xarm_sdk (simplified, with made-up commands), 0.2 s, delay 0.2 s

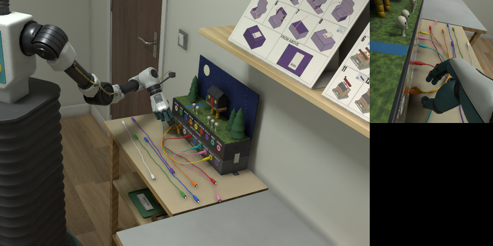R 457 -496 75, 21 -36 -91, -87 -50 0, 32, tips 15 22 124, 24 68 125, 6 70 125, -10 40 66, -21 39 59. Base. Camera -1310 -1098 1067, 84 25 -47, 33 -94 8
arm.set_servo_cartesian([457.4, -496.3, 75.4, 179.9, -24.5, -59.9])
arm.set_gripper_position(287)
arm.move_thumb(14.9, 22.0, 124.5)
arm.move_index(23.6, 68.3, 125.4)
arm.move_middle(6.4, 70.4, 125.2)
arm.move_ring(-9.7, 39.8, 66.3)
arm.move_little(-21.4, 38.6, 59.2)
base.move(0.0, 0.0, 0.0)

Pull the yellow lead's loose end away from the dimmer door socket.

arm.set_servo_cartesian([466.3, -502.8, 75.1, 180.2, -24.0, -62.0])
arm.set_gripper_position(165)
arm.move_thumb(15.4, 33.3, 122.5)
arm.move_index(23.1, 62.1, 123.9)
arm.move_middle(6.4, 62.9, 124.2)
arm.move_ring(-9.8, 40.3, 64.8)
arm.move_little(-20.7, 38.6, 58.8)
base.move(0.0, -0.1, 0.0)
